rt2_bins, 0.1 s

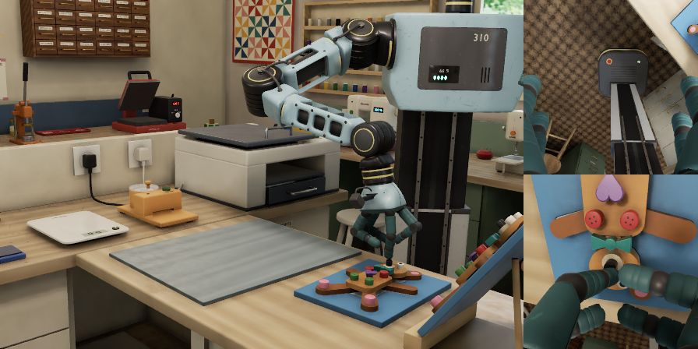R 439 -201 68, 15 17 -97, -64 -73 -23, 0, tips 1 0 132, 19 13 106, -19 13 106, -19 -12 106. L 396 112 400, 0 0 -100, 0 -100 0, 112, tips 19 66 131, 19 -66 131, -19 -66 131, -19 66 131. Base. Camera 1587 -415 455, -98 -3 -21, -3 100 2

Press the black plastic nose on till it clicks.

0 128 128 125 128 128 128 255 128 128 128 128 128 128 128 128 128 128 128 128 128 129 128 128 128 128 0 128 128 128 128 128 128 128 128 128 128 128 128 128 128 128
